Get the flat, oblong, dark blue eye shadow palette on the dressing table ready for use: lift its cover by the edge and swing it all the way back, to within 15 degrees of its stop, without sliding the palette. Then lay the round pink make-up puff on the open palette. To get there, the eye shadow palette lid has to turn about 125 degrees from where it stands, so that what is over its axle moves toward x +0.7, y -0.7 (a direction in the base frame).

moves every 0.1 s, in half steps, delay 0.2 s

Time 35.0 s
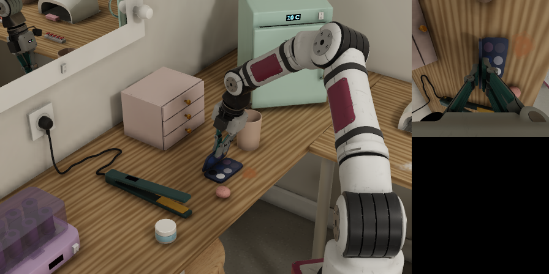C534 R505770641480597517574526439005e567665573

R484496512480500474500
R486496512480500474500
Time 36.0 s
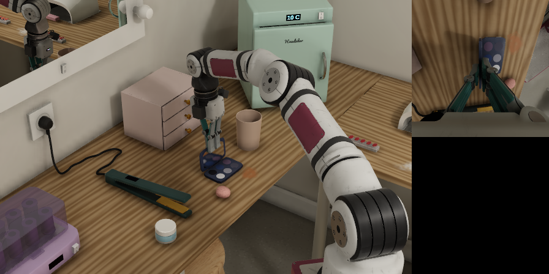C534 R500769645508599493577490437006e542688577

hold
R497492504506500508500
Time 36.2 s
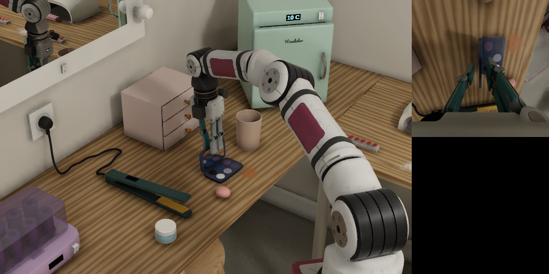C534 R500769644508599493577489437024e542688577

R493484508515500517500
R489484510516500519500
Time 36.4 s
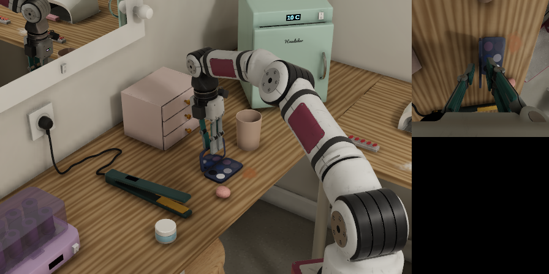C534 R500769645508599493577489437024e542688577

R486496512511500513500
R486506512505500506500
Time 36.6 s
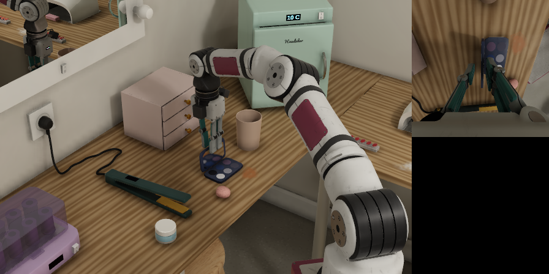C534 R499768646502600498577497437024e546683577

R487506511
R490506507
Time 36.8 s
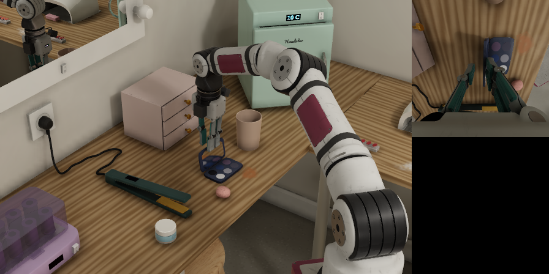C534 R497769647497600503577504437024e548681577

R491508504
R495504503
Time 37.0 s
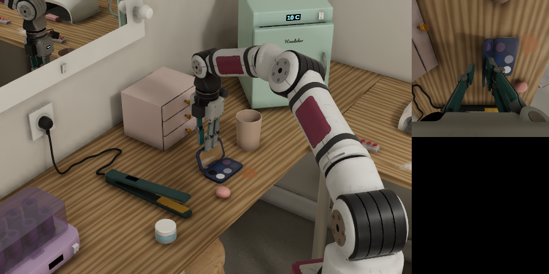C534 R496769648496600503577505437024e547682577

R498500501
hold
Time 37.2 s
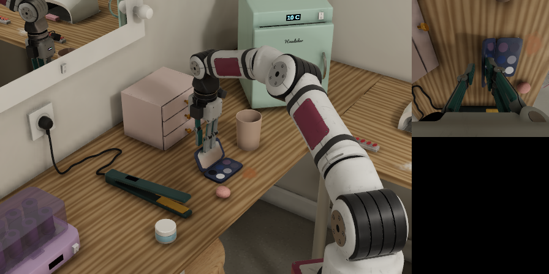C534 R495770649496600503577505437024e546685577

R502496499
hold
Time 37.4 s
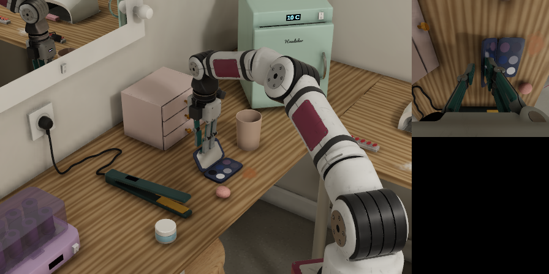C534 R495771649496600503577505437024e545685578

R504478498
R504454496
R510450479500512500500
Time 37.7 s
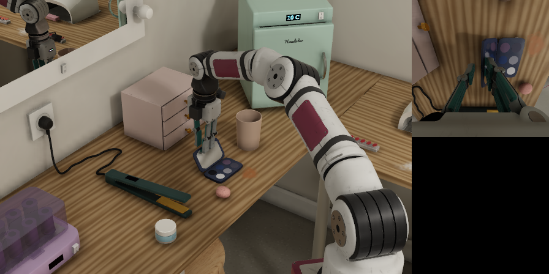C534 R495771649496600503577505437024e545686578

R513470455498528501500
R522482436497536499500
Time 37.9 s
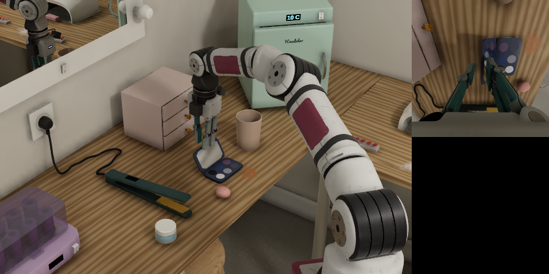C534 R495767649496600503577505437024e546683577

R527488424497538499500
R529492419497538499500
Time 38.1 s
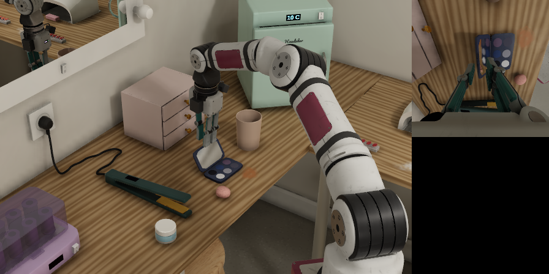C534 R496764645496600503571505429024e548675575

R529498419496538497500
R529504419496540497500
